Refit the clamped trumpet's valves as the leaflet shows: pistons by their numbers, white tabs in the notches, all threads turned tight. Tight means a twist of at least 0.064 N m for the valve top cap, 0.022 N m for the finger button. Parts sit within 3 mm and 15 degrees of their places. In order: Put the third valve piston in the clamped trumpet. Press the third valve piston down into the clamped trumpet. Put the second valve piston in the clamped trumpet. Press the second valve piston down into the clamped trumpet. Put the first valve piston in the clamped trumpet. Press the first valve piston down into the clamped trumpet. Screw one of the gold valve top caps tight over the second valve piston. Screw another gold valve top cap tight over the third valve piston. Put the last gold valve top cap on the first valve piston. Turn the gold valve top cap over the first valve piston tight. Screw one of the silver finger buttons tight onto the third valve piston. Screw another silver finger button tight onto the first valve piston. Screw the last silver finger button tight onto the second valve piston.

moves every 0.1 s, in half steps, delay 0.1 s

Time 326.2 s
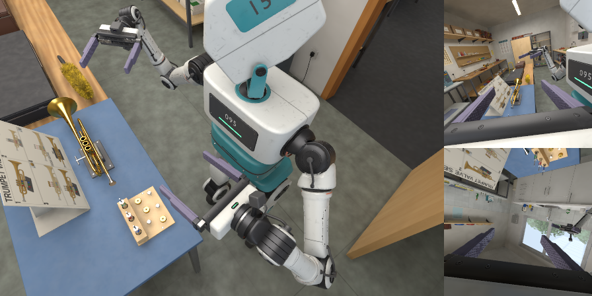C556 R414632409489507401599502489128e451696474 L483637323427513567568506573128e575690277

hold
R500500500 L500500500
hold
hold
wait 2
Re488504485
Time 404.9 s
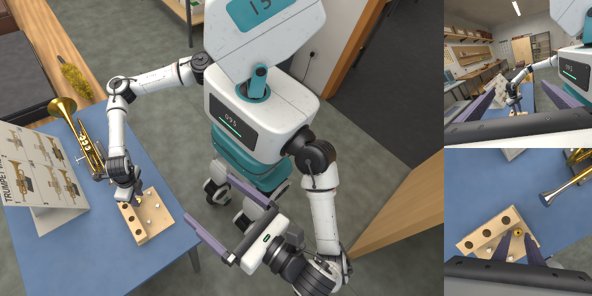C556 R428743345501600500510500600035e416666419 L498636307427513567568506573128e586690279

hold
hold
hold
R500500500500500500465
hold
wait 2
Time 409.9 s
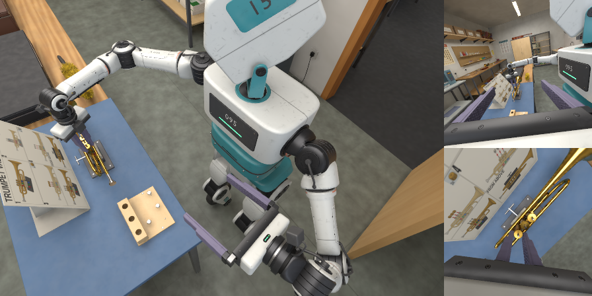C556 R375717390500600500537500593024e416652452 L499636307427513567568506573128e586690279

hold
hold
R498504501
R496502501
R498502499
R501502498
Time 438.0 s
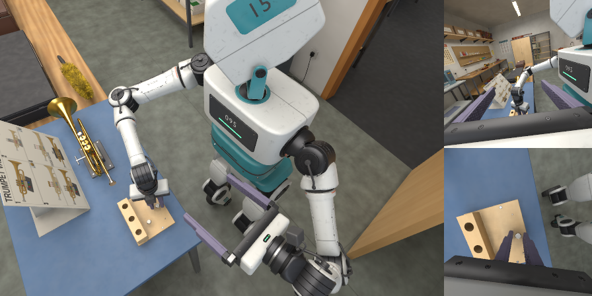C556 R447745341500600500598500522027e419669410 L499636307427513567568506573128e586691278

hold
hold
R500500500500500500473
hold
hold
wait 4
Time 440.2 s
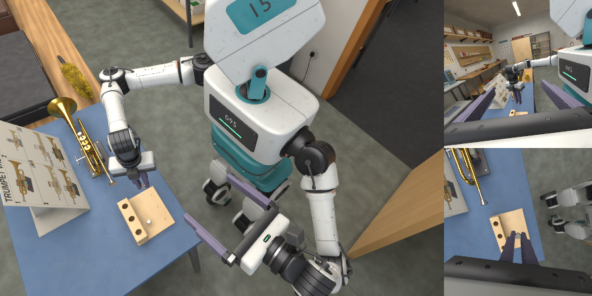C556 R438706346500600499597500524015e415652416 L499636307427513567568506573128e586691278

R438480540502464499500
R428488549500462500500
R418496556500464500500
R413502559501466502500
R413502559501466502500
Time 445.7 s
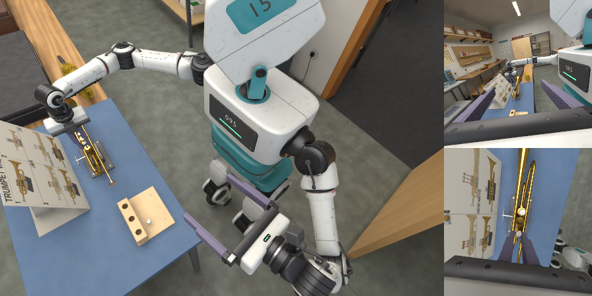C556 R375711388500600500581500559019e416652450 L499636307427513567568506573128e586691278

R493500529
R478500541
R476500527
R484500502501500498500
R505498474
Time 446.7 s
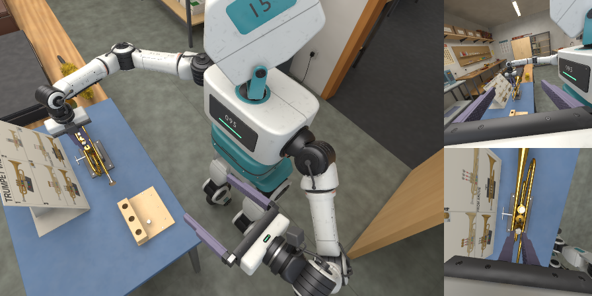C556 R376711388500600500581500559019e416652451 L499636307427513567568506573128e586691278

R476500527
R486500502
R505500474
R522500461
R524500473
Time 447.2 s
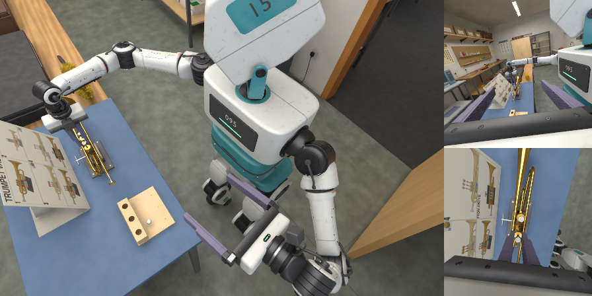C556 R373711391501600500581499559019e416652451 L499636307427513567568506573128e586691278

R516500500
R497500526
R476500540
R475502530
R483502507e498494492
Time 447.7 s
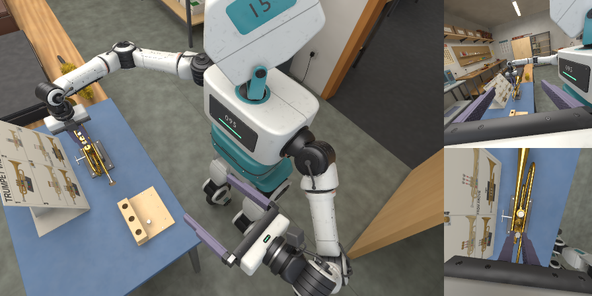C556 R374711391500600499580501560019e417652453 L499637307427513567568506573128e586691278

R504500476e495496483
R522498459e495498481
R527500470
R519500495
R500500515
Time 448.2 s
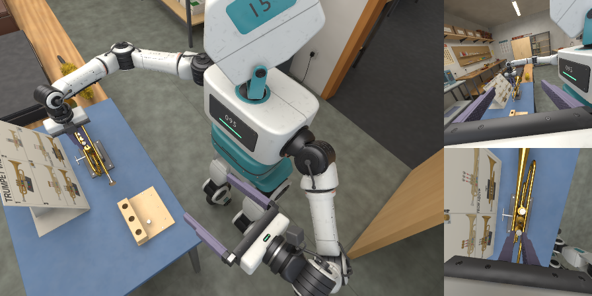C556 R376711387500600501581499559018e416651450 L499636307427513567568506573128e586691278

R484500519
R485500514
R493500506
hold
hold
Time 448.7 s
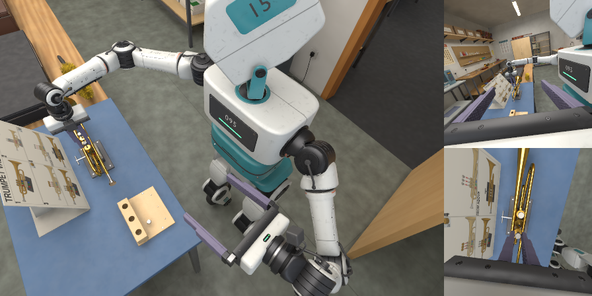C556 R374711390500600500581500559018e416651452 L498636307427513567568506573128e586691278

R500500500500500500482
hold
hold
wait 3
R500500500500524500500
R499500498500568500500
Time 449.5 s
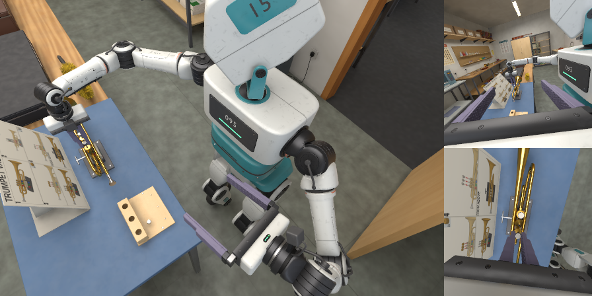C556 R374711390500600500581500559015e416651452 L499636307427513567568506573128e586691278

R500500500500574500500
R500500500500540500500
hold
hold
R501500502500502500510
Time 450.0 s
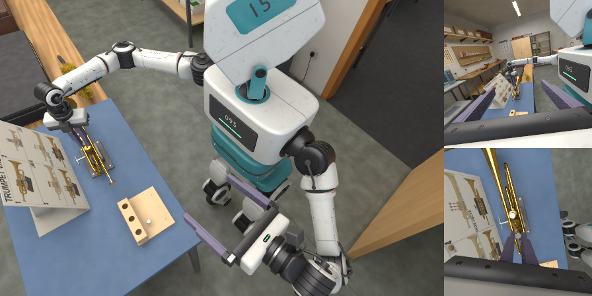C556 R374711390500600500598500522015e416652452 L498636307427513567568506573128e586691278

R501500502500502500507
hold
hold
hold
hold
R499500498
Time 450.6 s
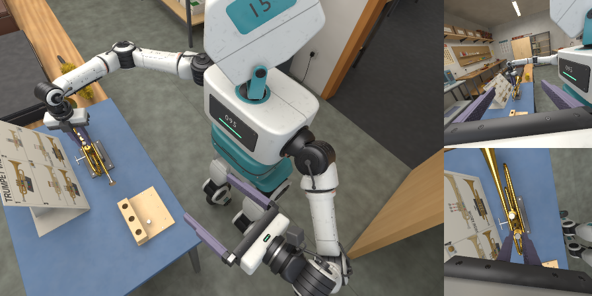C556 R374711390500600500598500521022e416652452 L499636307427513567568506573128e586691278

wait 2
R500500500
hold
R502496499500500500505
R503480497500498500500
R508464492500496500500
R526474474500484500500
R542490457500472500500
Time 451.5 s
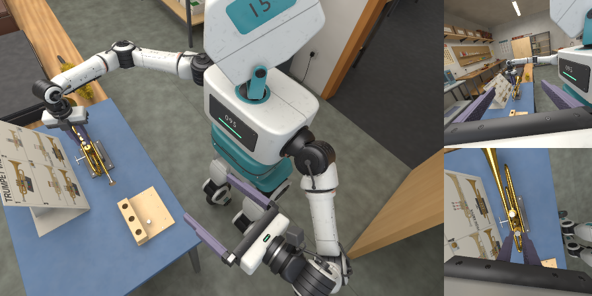C556 R375707389500600500597500523026e416651451 L498636307427513567568506573128e586691278

R550498449500466500500
R554500446500464500500
R555502445500462500500
R555500445500462500500
R555500445499464498500
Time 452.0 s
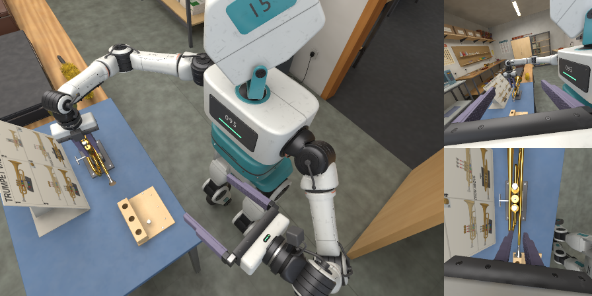C556 R389706376499600500585501552027e415651445 L499636307427513567568506573128e586691278

R555500443499464498500
R555500443500464500500e495494458
R555500445500464500500
R555500445500464500500
R555500445500464500500
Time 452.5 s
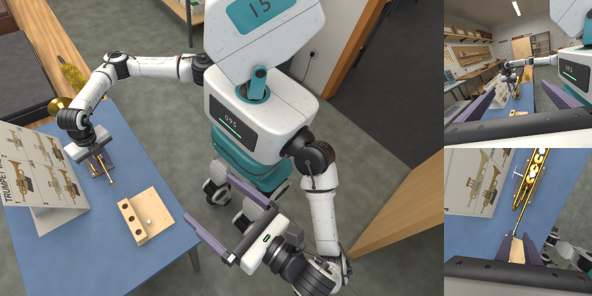C556 R404706360500600500561500579027e413651434 L499636307427513567568506573128e586691278

R555500443499464498500
R555500443499464498500
R555500445500464500500
R554500446500464500500
R550502449500464500500
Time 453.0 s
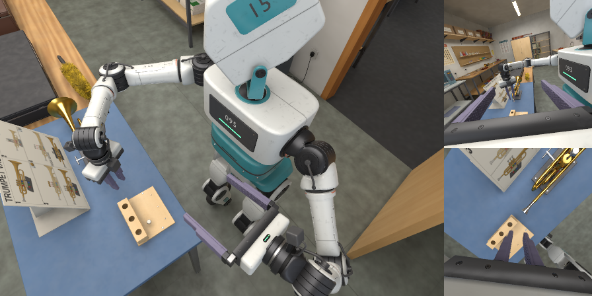C556 R420706345500600500530500595027e414651418 L498636307427513567568506573128e586691278

R546504454498464501500
R539508460498464499500
R534512466499466498500
R533520468500470500500
R533532468500474500500
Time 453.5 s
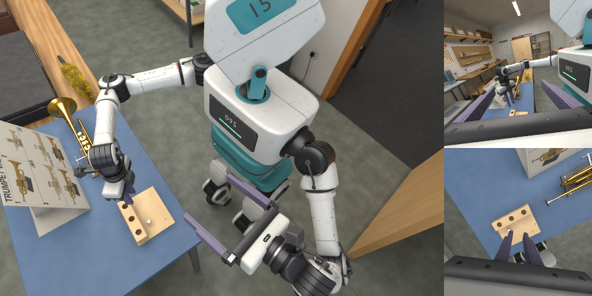C556 R432708333500600500496500600027e417652405 L499636307427513567568506573128e586691278

R534556466500486500500
R532580466
R521592480
R508588492
R501572498
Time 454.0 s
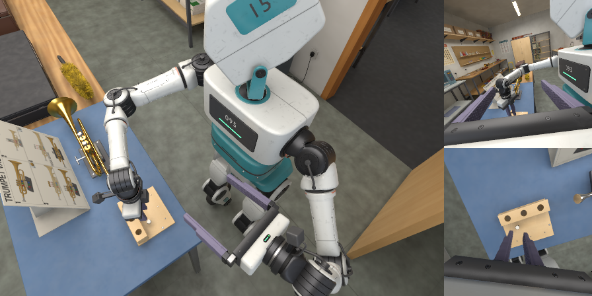C556 R441725324500600501484499599027e422660397 L499636307427513567568506573128e586691278

R500552500
R500526500
R500506500
hold
hold
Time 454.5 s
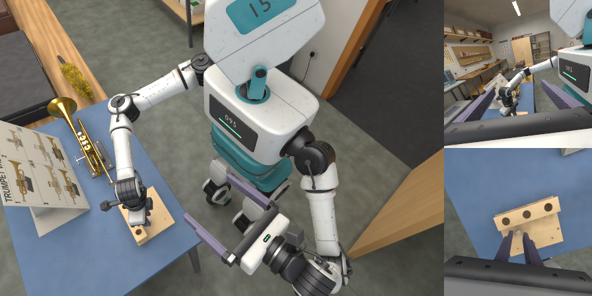C556 R441737324500600500484500599027e423665397 L499636307427513567568506573128e586691278

hold
R501518502
R501536502
R498538501
R498530499
R502518499
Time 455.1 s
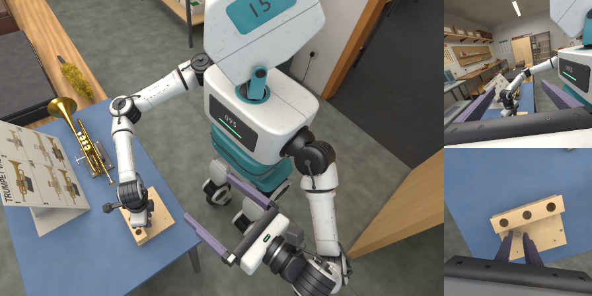C556 R441743324500600500484500599027e424668397 L498636307427513567568506573128e586691278

hold
hold
hold
R498498501500500500473
hold
R500500500
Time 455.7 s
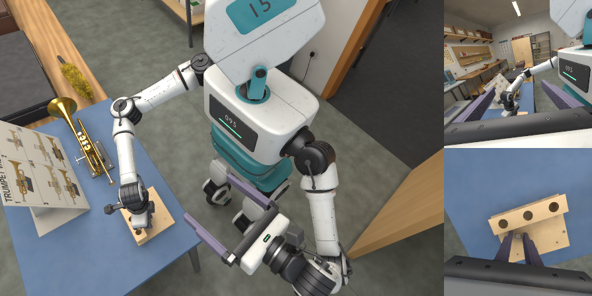C556 R441745324500600500484500599027e424669397 L499636307427513567568506573128e586691278

hold
hold
hold
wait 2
R500478500
R500450500
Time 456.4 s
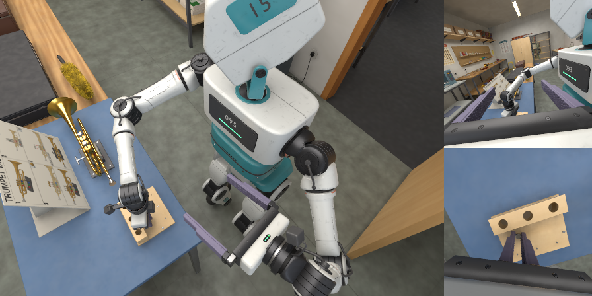C556 R441745324500600500484500599015e424669397 L499636307427513567568506573128e586691278

R500426500
R499412502500500500500
R495402505
R491400511
R477406523
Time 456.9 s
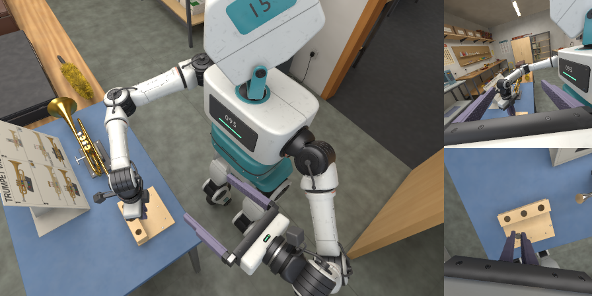C556 R440721325500600500484500599015e421659398 L499636307427513567568506573128e586691278

R463414537
R450432551500510500500
R438454563500520500500
R430476571502520499500
R429490573502518499500
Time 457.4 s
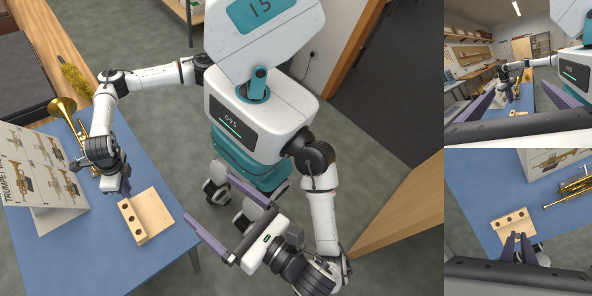C556 R427703338500600499493501600015e416649410 L499636307427513567568506573128e586691278

R427498574502518499500
R427502574500518500500
R426502572500516500500
R426502572501516502500
R427502574502516501500
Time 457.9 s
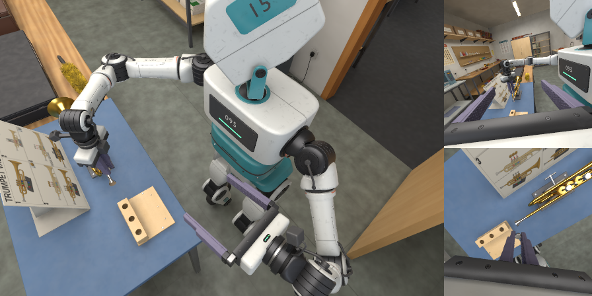C556 R406702359500600499510501599015e413649431 L499636307427513567568506573128e586691278

R427504574502516499500
R427504574500516500500
R427502574501516502500
R427500574501516502500
R428502572500516500500
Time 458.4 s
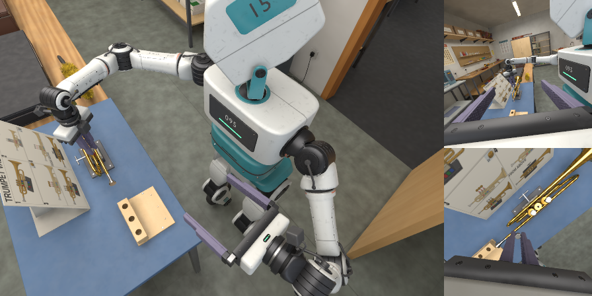C556 R385703380500600500525500597015e415650446 L499636307427513567568506573128e586691278

R435502566500514500500
R445502557502512501500
R459500540502508501500
R474500526501506502500
R487500514
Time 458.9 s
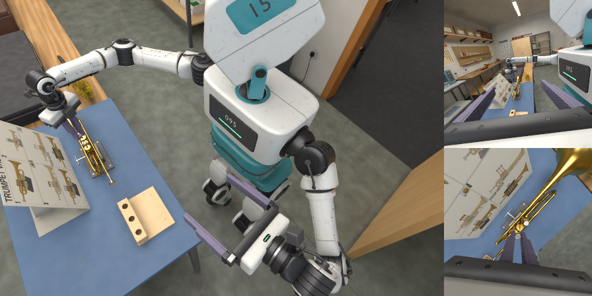C556 R370703395501600500536500593015e416649452 L499636307427513567568506573128e586691278

hold
hold
hold
hold
R500512500
R501522502
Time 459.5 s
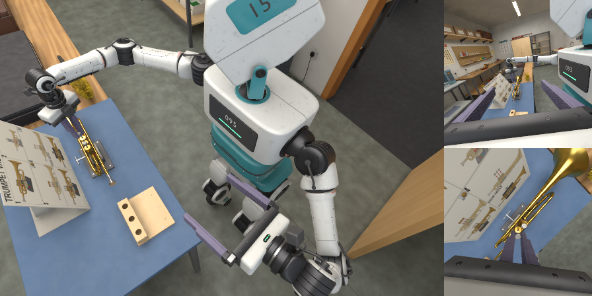C556 R369704396500600500537500593015e417649453 L499636307427513567568506573128e586691278

R501524502
R500522500
R500516500
R500510500
R500508500
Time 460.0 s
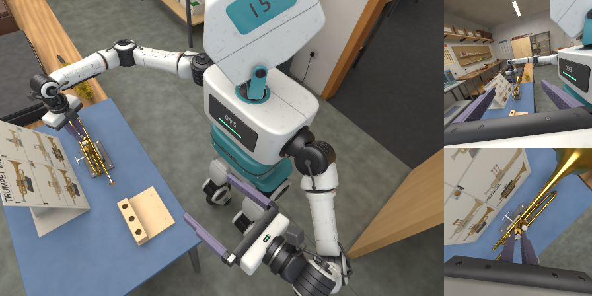C556 R369709396500600500537500593015e417651454 L499636307427513567568506573128e586691278

R500508500
R500506500
hold
hold
hold
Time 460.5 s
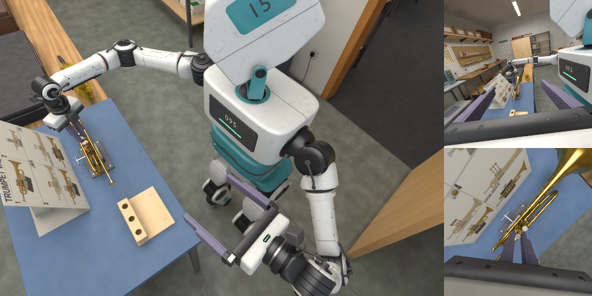C556 R369711396500600500537500593015e417652454 L498636307427513567568506573128e586691278

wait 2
R500500500
R499502498500506500500
R499502498500532500500
R500500500500558500500e501494502
R500500500500568500500
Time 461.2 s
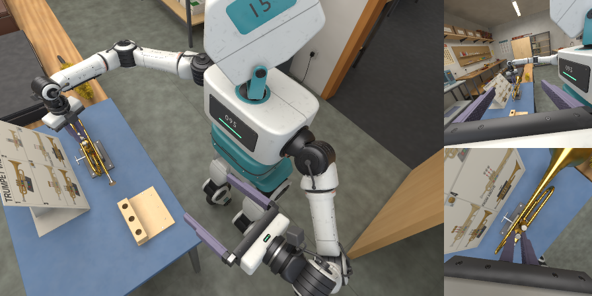C556 R369711396500600500552500585015e417652454 L499636307427513567568506573128e586691278

R500500500500566500500
R500500500500542500500
hold
hold
R500500500500500500510
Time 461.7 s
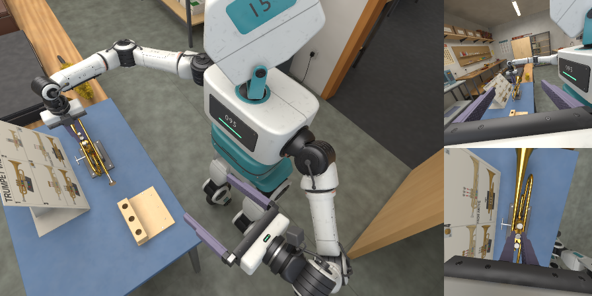C556 R369711396500600500581500559015e417651454 L499636307427513567568506573128e586691278

R500500500500500500503
R501502498
R503502487
R507504479
R510502491
R510502506
R496502524
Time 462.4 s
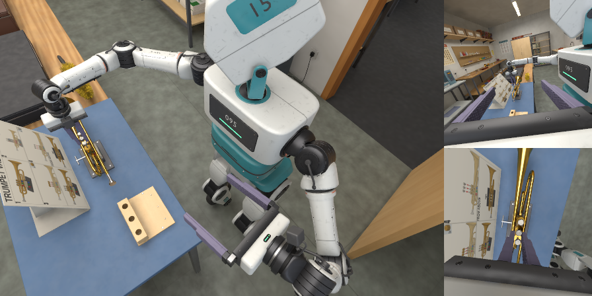C556 R371711393500600500581500559018e416651452 L499636307427513567568506573128e586691278

R480500534
R477500523
R484500500
R502500477
R520500466
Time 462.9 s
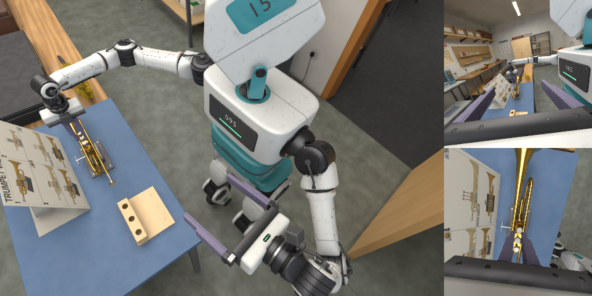C556 R367711398500600500581500559019e417651454 L499636307427513567568506573128e586691278

R522500475
R515500500
R496500524
R480500534
R479500522
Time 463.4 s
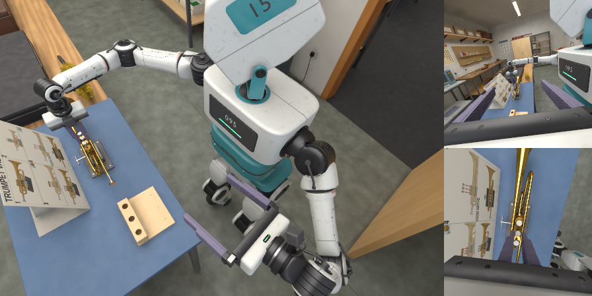C556 R371712395500600500580500559019e417652454 L499636307427513567568506573128e586691278

R485500500
R501498475
R518500466
R521498478
R516498500
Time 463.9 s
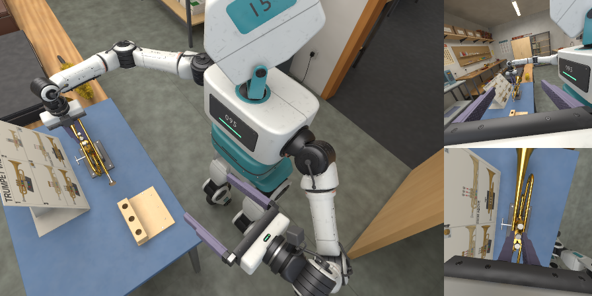C556 R370712395500600501581499559019e416652452 L499636307427513567568506573128e586691278

R498500523
R480502534
R477502523
R485500500
R504500476
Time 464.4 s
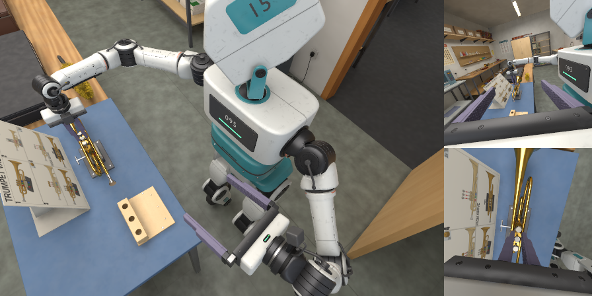C556 R368712398500600500581500559018e417652455 L499636307427513567568506573128e586691278

R520500466
R522500475
R516500498
R498500523
R480500534
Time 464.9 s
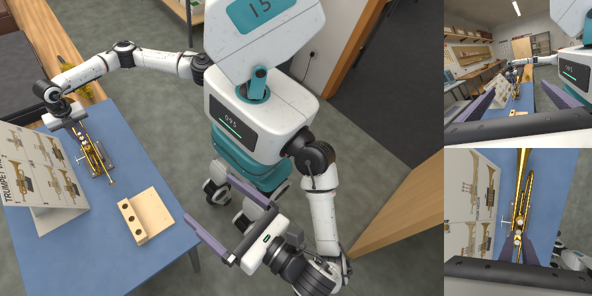C556 R371711394500600500581500559019e417652453 L499637307427513567568506573128e586691278

R478502525
R485502504
R501500487
R512500484
R511500489
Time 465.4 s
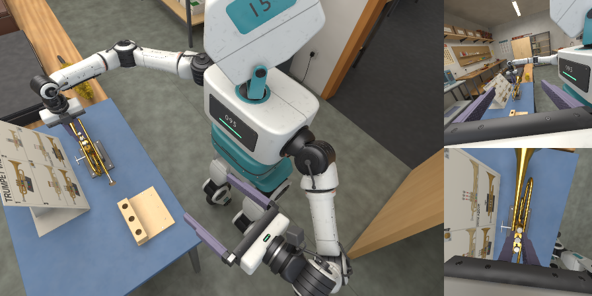C556 R368712397500600500581500559019e417652454 L498636307427513567568506573128e586691278

hold
hold
R500500500500500500482
hold
hold
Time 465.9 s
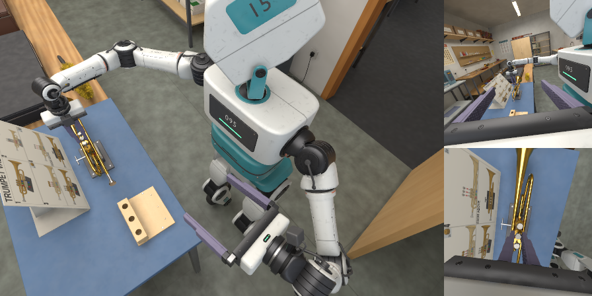C556 R369711396500600500581500559018e417652454 L499636307427513567568506573128e586691278

hold
R500500500500508500500
R500500500500546500500
R500500500500580500500e501494502
R500500500500558500500
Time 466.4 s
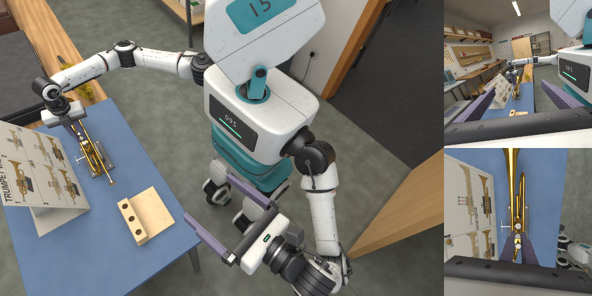C556 R369711396500600500592500539016e417652454 L499636307427513567568506573128e586691278

R500500500500522500500
hold
hold
R500500500500500500510
R500500500500500500507
hold
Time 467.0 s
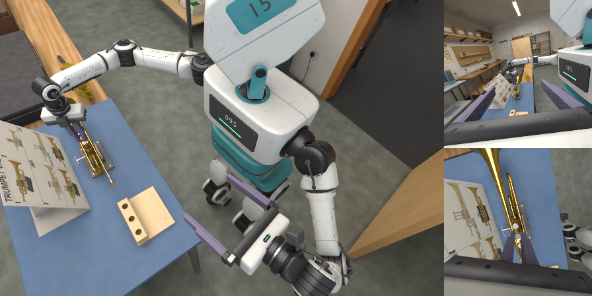C556 R369711396500600500597500522015e417651454 L499636307427513567568506573128e586691278

R500500500500502500500
hold
hold
hold
hold
R500478500500500500540
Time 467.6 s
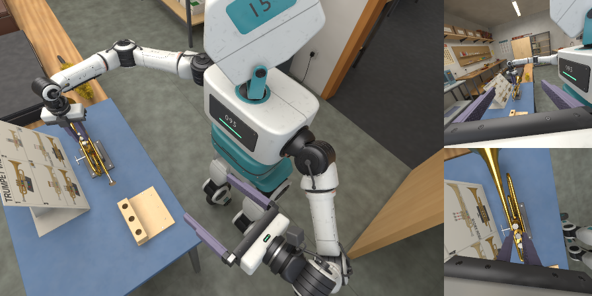C556 R369712396500600500598500522022e417651454 L499636307427513567568506573128e586691278

R502456501498500501540
R509448502498500507540
R514450505497500513540
R519460507494500522539
R521470507491500529500
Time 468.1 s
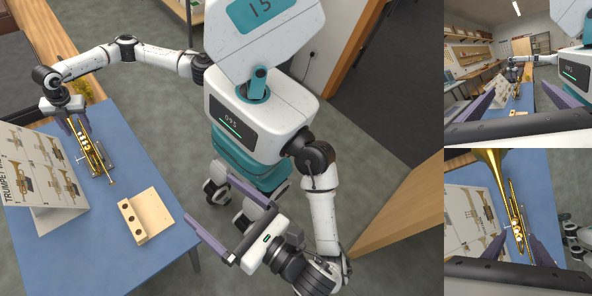C556 R372700396492600498597508522062e418649457 L499636307427513567568506573128e586691278

R523476508492500531500
R527474507492500531500
R529474507490500532500
R529474507490500532500
R529472507492500531500
